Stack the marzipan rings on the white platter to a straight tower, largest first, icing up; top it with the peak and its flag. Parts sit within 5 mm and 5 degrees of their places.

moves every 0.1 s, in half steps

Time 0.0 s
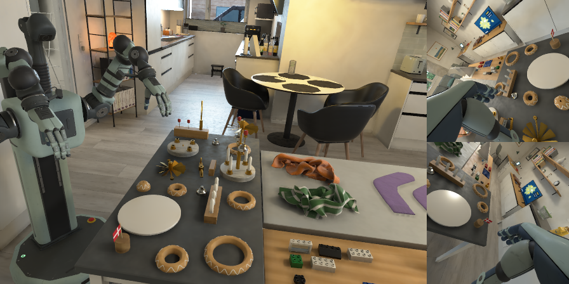C524 R396591434500600500578500438080t513490603i518589604m503590605r489590602e310550455 L451582502500600500422501562081t513510603i518411604m503411605r489410602e407546578

R498498501 L498498501
B503498500
B509494501
B518488503
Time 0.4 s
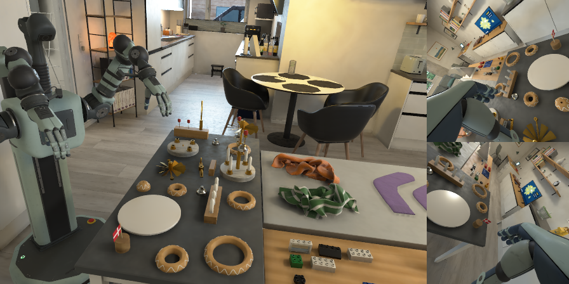C524 R397590432500600500579500438080t513490603i518589604m503590605r489590602e311550453 L452582501500600499422501562081t513510603i518411604m503411605r489410602e407546576

R500504496 L500502496 B527481505
B535476506
B542471506
B547468507
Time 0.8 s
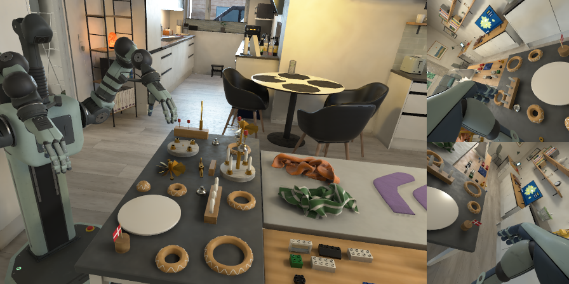C524 R405591414500600500580500440080t513490603i518589604m503590605r489590602e318550436 L459582483500600500421500561081t513510603i518411604m503411605r489410602e412546561

B551465508
B553464508
B555463508
B554464508
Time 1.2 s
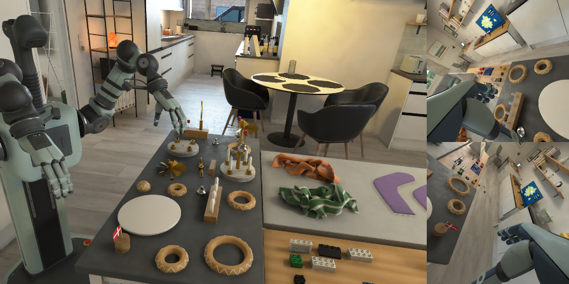C524 R417591389500600500581500442080t513490603i518589604m503590605r489590602e329550409 L469582460500600500419500559081t513510603i518411604m503411605r489410602e420546536

B551465508
B547468508
B542471507
B536475505
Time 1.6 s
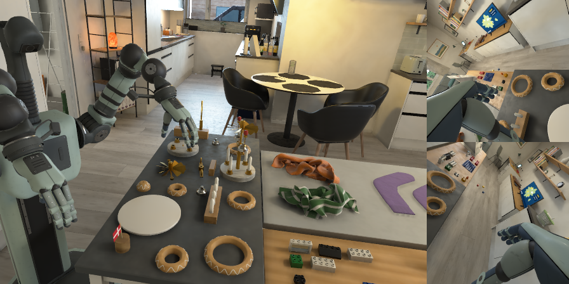C524 R428591368500600500583500443080t513490603i518589604m503590605r489590602e340550385 L478582439500600500418500557081t513510603i518411604m503411605r489410602e428546515

B528481504
B520487503
B511493502
hold
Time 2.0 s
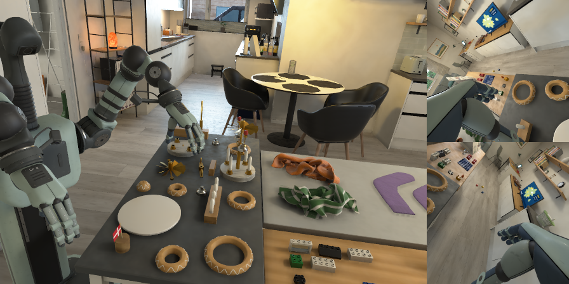C524 R432591360500600501583500444080t513490603i518589604m503590605r489590602e345549374 L482582432500600500417500556081t513510603i518411604m503411605r489410602e432546505

hold
hold
hold
hold
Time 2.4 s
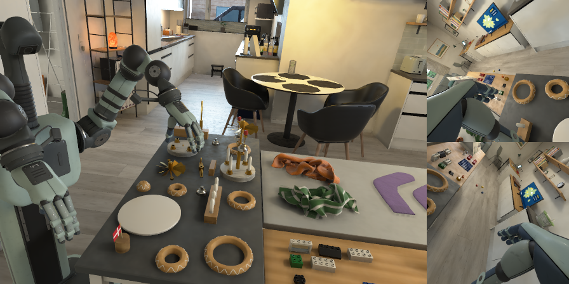C524 R432591361500600500583500444080t513490603i518589604m503590605r489590602e345550375 L482582433500600500417501556081t513510603i518411604m503411605r489410602e432546505

hold
hold
hold
hold
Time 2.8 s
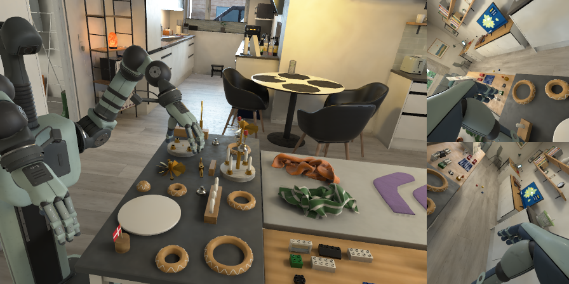C524 R432591361500600500583500444080t513490603i518589604m503590605r489590602e345550374 L482582433500600500417500556081t513510603i518411604m503411605r489410602e432546505

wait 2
Li499500500m500510501r500506501
Li497500500m500537490r500528499
Li496500500m501549469r501552479
Li496500500m502537462r502547457
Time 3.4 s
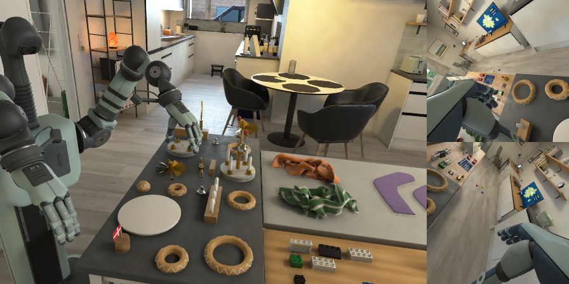C524 R432591361500600500583500444080t513490603i518589604m503590605r489590602e345550374 L482582433500600500417500556069t513510603i515411604m504447594r491441599e432546505

Lm501516471r500526460
Lr501505475
Lm500502494
Lm500500496r501500496
